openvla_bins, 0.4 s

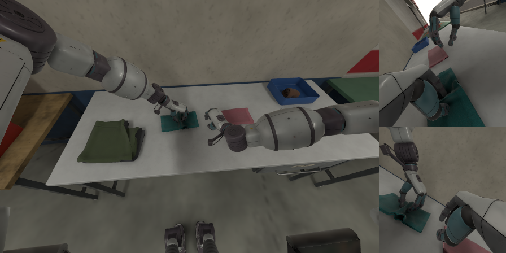R 111 -29 735, -16 15 98, -17 -98 13, 22, tips 21 37 153, 30 79 154, 6 79 154. L -65 -47 846, 2 58 82, -98 17 -10, 20, tips 21 -35 153, 30 -74 155, 6 -77 154. Base. Head -6 54. Camera 1486, 0 -58 -81

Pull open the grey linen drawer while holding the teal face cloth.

128 128 128 128 128 128 47 128 128 128 128 128 128 128 128 128 128 128 128 128 128 128 0 128 126 128 128 132 128 128 133 128 128 128 128 128 128
